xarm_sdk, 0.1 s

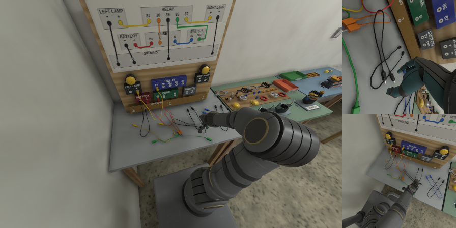R 399 -190 66, -1 -33 -94, 100 3 -2, 31, tips 13 9 105, 13 69 106, 6 37 62. Base. Head -15 48. Camera 15 138 669, 65 -17 -74, -26 -97 0
arm.set_servo_cartesian([399.2, -189.7, 66.1, -178.9, 19.1, 92.2])
arm.set_gripper_position(327)
arm.move_thumb(12.8, 9.5, 104.7)
arm.move_index(12.9, 69.1, 105.5)
arm.move_middle(5.5, 36.9, 62.2)
base.move(0.0, 0.0, 0.0)
head.move(-14.9, 48.1)

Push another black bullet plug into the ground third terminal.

arm.set_servo_cartesian([405.4, -184.5, 71.4, -179.9, 28.9, 84.5])
arm.set_gripper_position(332)
arm.move_thumb(12.7, 9.6, 104.7)
arm.move_index(12.9, 69.3, 105.5)
arm.move_middle(5.5, 36.8, 61.7)
head.move(-14.8, 48.0)
